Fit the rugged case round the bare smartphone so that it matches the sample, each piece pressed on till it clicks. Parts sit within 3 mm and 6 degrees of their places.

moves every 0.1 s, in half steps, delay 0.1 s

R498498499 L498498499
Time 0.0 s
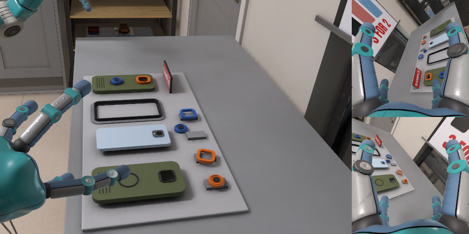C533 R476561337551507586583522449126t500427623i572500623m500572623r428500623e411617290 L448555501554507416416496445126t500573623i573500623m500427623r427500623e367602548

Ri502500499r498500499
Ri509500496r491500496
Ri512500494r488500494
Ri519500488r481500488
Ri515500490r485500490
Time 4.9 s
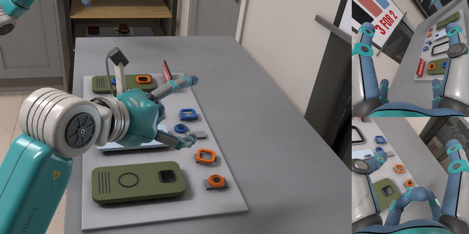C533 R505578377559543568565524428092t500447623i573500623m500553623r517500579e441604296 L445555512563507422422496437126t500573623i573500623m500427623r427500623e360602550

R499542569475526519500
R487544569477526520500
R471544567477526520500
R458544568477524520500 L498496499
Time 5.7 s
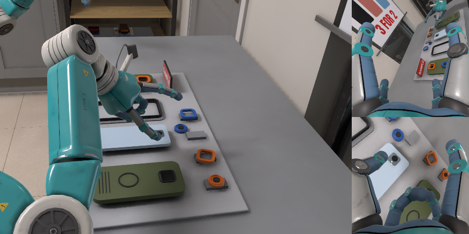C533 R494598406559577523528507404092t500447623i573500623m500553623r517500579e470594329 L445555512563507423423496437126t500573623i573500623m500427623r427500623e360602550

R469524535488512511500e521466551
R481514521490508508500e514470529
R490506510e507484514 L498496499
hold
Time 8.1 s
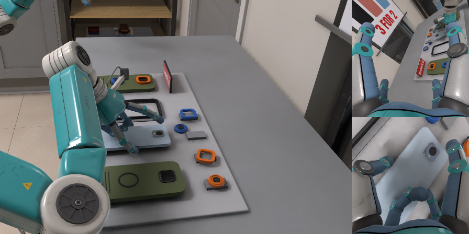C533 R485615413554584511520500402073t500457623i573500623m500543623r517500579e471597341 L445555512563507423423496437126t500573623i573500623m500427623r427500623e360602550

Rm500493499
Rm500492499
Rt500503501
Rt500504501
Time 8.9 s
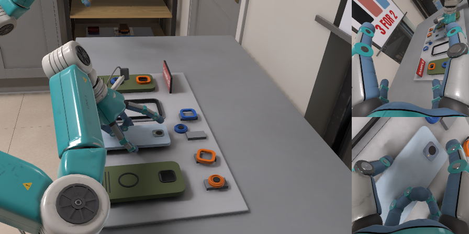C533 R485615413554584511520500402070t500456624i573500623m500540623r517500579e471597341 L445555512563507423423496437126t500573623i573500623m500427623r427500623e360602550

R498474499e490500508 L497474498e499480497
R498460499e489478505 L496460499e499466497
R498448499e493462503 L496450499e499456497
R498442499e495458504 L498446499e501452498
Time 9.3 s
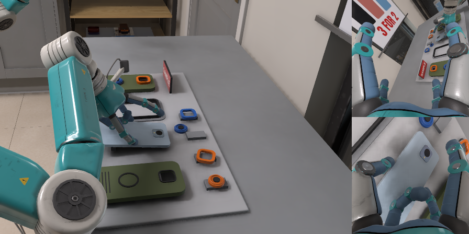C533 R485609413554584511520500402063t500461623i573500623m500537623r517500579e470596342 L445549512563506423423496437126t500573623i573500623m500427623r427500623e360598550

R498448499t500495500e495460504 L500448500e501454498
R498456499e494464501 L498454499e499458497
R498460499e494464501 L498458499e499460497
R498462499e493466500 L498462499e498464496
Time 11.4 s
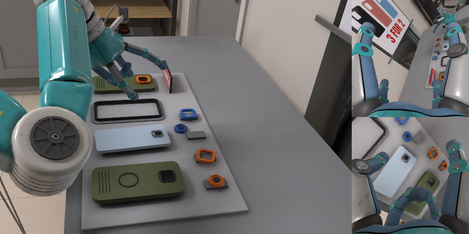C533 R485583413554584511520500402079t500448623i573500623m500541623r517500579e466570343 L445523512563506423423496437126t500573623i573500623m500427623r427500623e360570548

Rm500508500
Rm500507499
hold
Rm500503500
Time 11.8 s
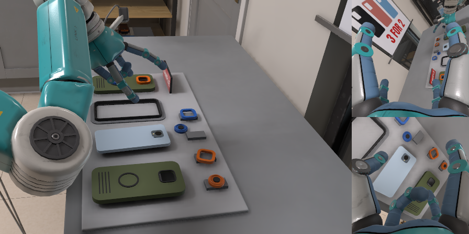C533 R485583413554584511520500402089t500447623i573500623m500550623r517500579e466570343 L445523512563506423423496437126t500573623i573500623m500427623r427500623e360570548

hold
hold
hold
R499508497
R499524497500498500500
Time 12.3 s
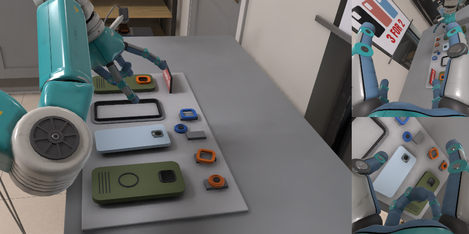C533 R485583413554584511520500402092t500447623i573500623m500553623r517500579e466570343 L445523512563506423423496437126t500573623i573500623m500427623r427500623e360570548

R499550497500496500500
R499570497500494500500
R499576494500494500500e475530469
R499570494e479524471
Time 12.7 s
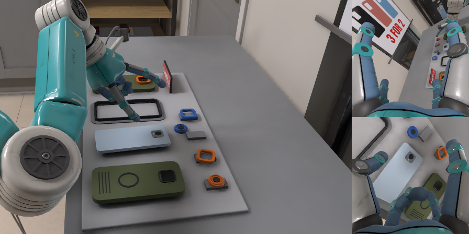C533 R486595412553584513523500403092t500447623i573500623m500553623r517500579e463575339 L445523512563507423423496437126t500573623i573500623m500427623r427500623e360570548

R499554497500496500500
R498534499
R498514499
hold
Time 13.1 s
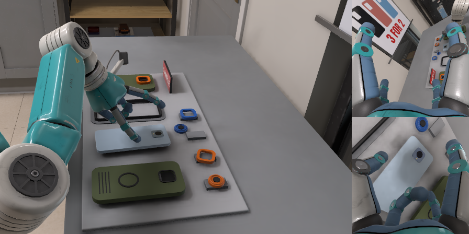C533 R486606412553584514525500403092t500447623i573500623m500553623r517500579e459579334 L445523512563507423423496437126t500573623i573500623m500427623r427500623e360569548

R498498499
hold
R498500499
R498518499499498497500e487520498
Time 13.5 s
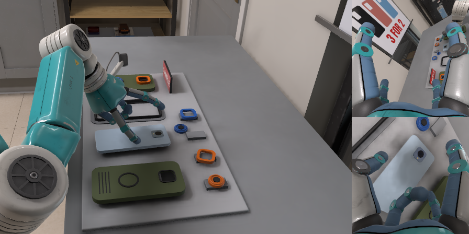C533 R486606412553584514525500403092t500447623i573500623m500553623r517500579e459579334 L445523512563506423423496437126t500573623i573500623m500427623r427500623e360569548

R497538501e471538500
R497540501e466544501
R500530500e469536503
R498516499e480522501
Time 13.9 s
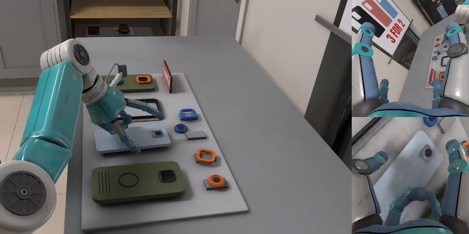C533 R485614412554583514526500403092t500447623i573500623m500553623r517500579e454586334 L445523512563506423423496437126t500573623i573500623m500427623r427500623e360570548

hold
hold
R500498500
Rt500510500m500493500
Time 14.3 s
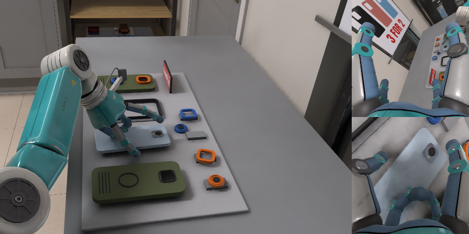C533 R485615412554583514526500403092t500447623i573500623m500553623r517500579e451588334 L445523512563507423423496437126t500573623i573500623m500427623r427500623e360569548

Rm500492500
R498496499m500492500
Rm500492500
Rm500492500
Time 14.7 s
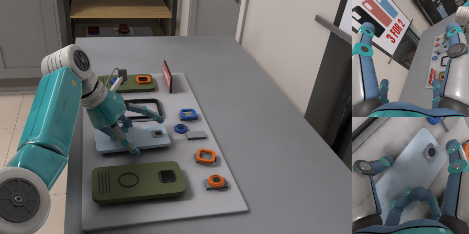C533 R485615412554583514526500403076t500456623i573500623m500545623r517500579e451588334 L445523512563506423423496437126t500573623i573500623m500427623r427500623e360570548

Rm500493500
Rt500502500m500493499
Rm500492499
Rt500503501
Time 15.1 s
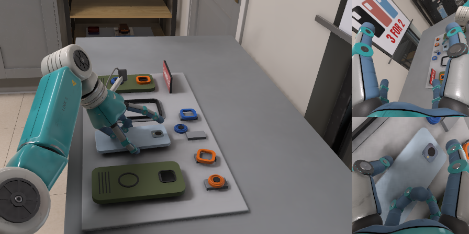C533 R486615411554583514526499403072t500456623i573500623m500541623r517500579e451588334 L445523512563506423423496437126t500573623i573500623m500427623r427500623e360570548

Rt500504500
Rt500506500
Rt500507499
hold
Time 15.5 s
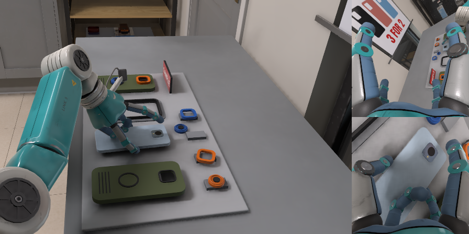C533 R485615412554583514526500403071t500456624i573500623m500540623r517500579e451588334 L445523512563506423423496437126t500573623i573500623m500427623r427500623e360570548

R498496499
R498488499
R498476499
R499460502
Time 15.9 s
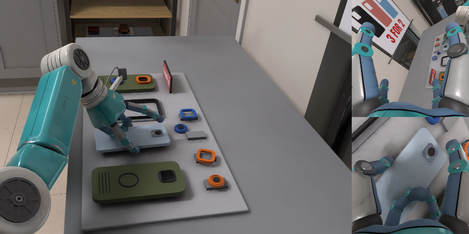C533 R485614412554583514526500403070t500457623i573500623m500541624r517500579e452588334 L445523512563507423423496437126t500573623i573500623m500427623r427500623e360570548

R499452509
R492464540500504500500
R486482570497506501500e515496581
R485496582497506501500e509498586 L499498502
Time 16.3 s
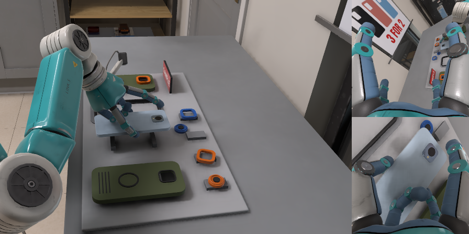C533 R485607417554583513524500403071t500457623i573500623m500541624r517500579e454587340 L445523511563507423423496437126t500573623i573500623m500427623r427500623e360569548

R488502574500504500500e502500576
R490504554500504500500e496502555
R491502535e497500537
R495500518e499500516
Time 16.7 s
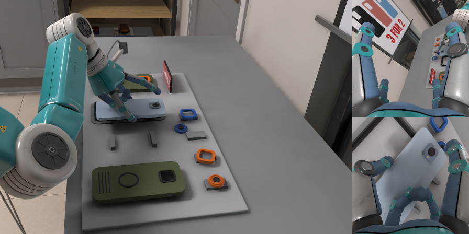C533 R483608431554584510521498402071t500457623i573500623m500541624r517500579e455586356 L445523512563507423423496437126t500573623i573500623m500427623r427500623e360569548

hold
hold
hold
R493500514501500503500
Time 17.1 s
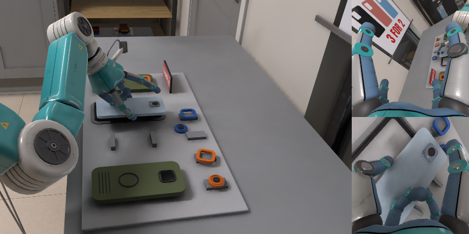C533 R482608433554584510521498402071t500457623i573500623m500541624r517500579e455586359 L445523512563507423423496437126t500573623i573500623m500427623r427500623e360569548

R489504534499500509500
R487506547499500512500
R485508550499502512500
R488512535499502509500
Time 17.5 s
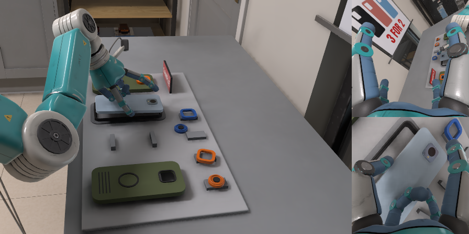C533 R481610440549587510521499402071t500457623i573500623m500541624r517500579e454586365 L445523512563506423423496437126t500573623i573500623m500427623r427500623e360569548

R493516517500500507500
R497512505e502498501
R499506502499500504500e503496499
R503502499499500504500
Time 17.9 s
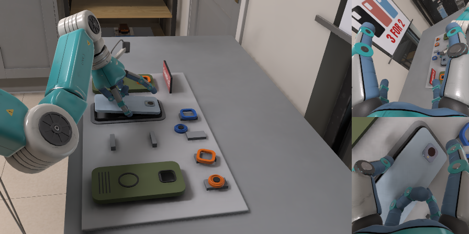C533 R479613444545589509520500402071t500457623i573500623m500541624r517500579e453586370 L445523512563507423423496437126t500573623i573500623m500427623r427500623e360569548

R500500500499500504500
R501500498
hold
hold
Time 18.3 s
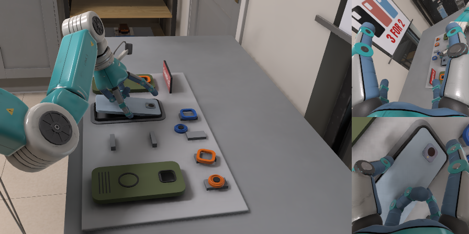C533 R480614444542590509520500402071t500457623i573500623m500541624r517500579e453586370 L445523512563507423423496437126t500573623i573500623m500427623r427500623e360569548

hold
Rt500487499m500508500
hold
Rt500487499m500508500
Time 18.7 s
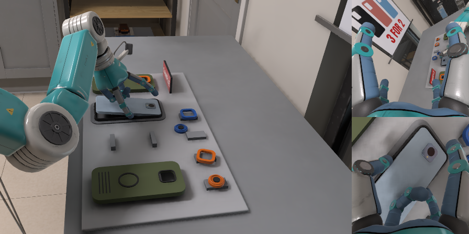C533 R480614444542590509520500402078t500452623i573500623m500543624r517500579e453586370 L445523512563506423423496437126t500573623i573500623m500427623r427500623e360569548

R498498499t500492499m500508499
Rt500496500m500508499
Rt500498501m500508500
Rt500498501m500506500
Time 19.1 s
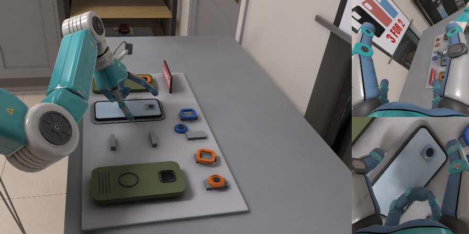C533 R480614444542590509520500402098t500441622i573500623m500553623r517500579e453586370 L445523512563506423423496437126t500573623i573500623m500427623r427500623e360569548

Rt500498501m500504500
Rt500496500m500504500
Rm500504500
hold
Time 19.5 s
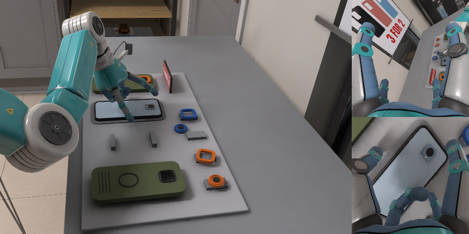C533 R480614444542590509520500402107t500438623i573500623m500559623r517500579e453586370 L445523512563506423423496437126t500573623i573500623m500427623r427500623e360569548

hold
R498480499
R499462497
R501448484
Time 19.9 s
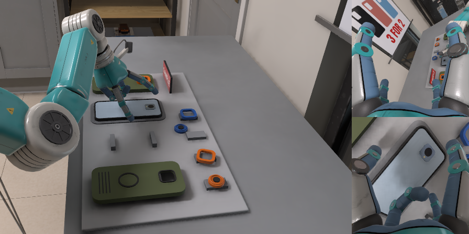C533 R480612444542590509520500402110t500437623i573500623m500561623r517500579e453585370 L445523512563506423423496437126t500573623i573500623m500427623r427500623e360569548

R504448462499500497500
R509464434501500496500
R515484411501500496500e512508419
R517494400502500494500e507508404
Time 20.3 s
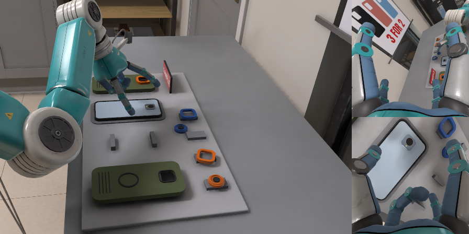C533 R481604434544589509520500402110t500437623i573500623m500561623r517500579e456584365 L445523512563506423423496437126t500573623i573500623m500427623r427500623e360569548

R515496399502500494500e498508400
R515498399500500493500e491506400
R515498399500500493500e486500399
R515498399499500494500e480496397
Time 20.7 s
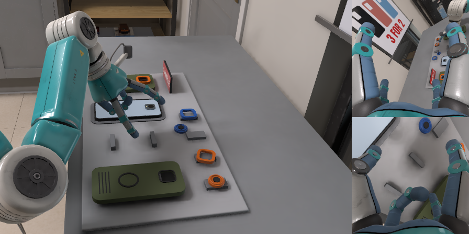C533 R485603412548587510520500402110t500437623i573500623m500561623r517500579e456586343 L445523512563506422423496437126t500573623i573500623m500427623r427500623e360569548

R515498399501500496500e474492395
R514498401502500494500e469486397
R514498405502500494500e464482400
R513498417501500496500e464480418
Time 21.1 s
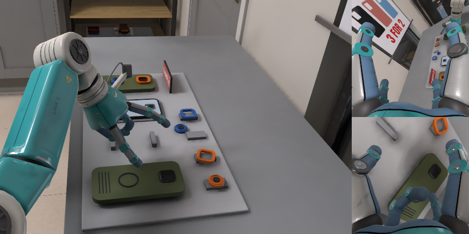C533 R489603391552585511521500402110t500437623i573500623m500561623r517500579e450584321 L445523512563506422423496437126t500573623i573500623m500427623r427500623e360570548

R511502435501500496500e466482436
R506508458
R503512478
R501508491
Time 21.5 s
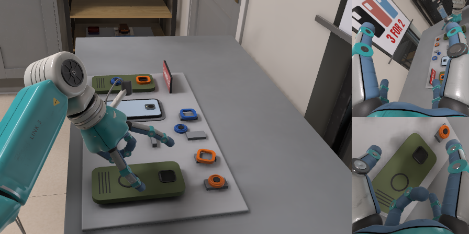C533 R491605378554583511521500402110t500437623i573500623m500561623r517500579e443580306 L445523512563506423423496437126t500573623i573500623m500427623r427500623e360569548

hold
R498498499
hold
R498502499
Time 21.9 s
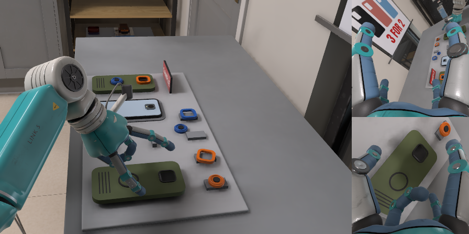C533 R491606378554584511521500402110t500437623i573500623m500561623r517500579e442581305 L445523512563506423423496437126t500573623i573500623m500427623r427500623e360569548

R499520502499502497500
R499540502
R497542501
R499530502
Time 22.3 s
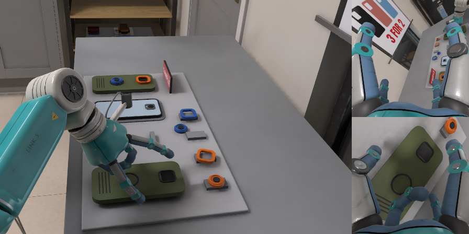C533 R491612378555583510520499402110t500437623i573500623m500561623r517500579e440583305 L445523512563506423423496437126t500573623i573500623m500427623r427500623e360570548

R499516502
hold
hold
hold
Rt500512500m500489501
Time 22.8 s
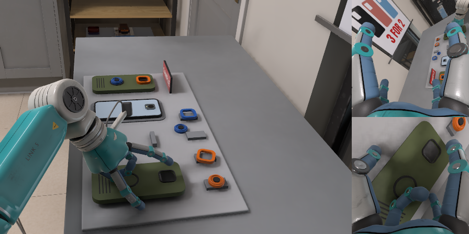C533 R491615378555583510520499402110t500437623i573500623m500561623r517500579e438585306 L445523512563506423423496437126t500573623i573500623m500427623r427500623e360569548

hold
Rt500511500m500489501
Rm500489500
Rm500489500
